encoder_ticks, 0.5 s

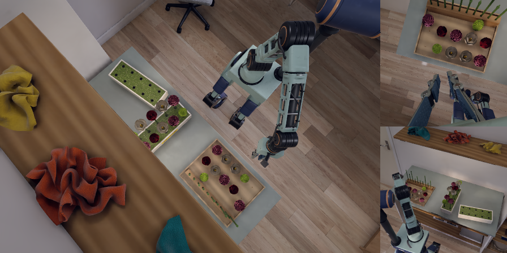R joints -40 11 2 108 -5 50 19, 398 304 230, 18 8 -98, 44 -90 1, 22. Torso joints 302. Base. Camera 647 80 1260, -13 -12 -98, -66 75 0
1598,2170,2074,3282,1990,2615,2261,22,302,0,0,2048

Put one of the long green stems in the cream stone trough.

1734,2261,2096,3180,2067,2502,1955,22,302,0,0,2048
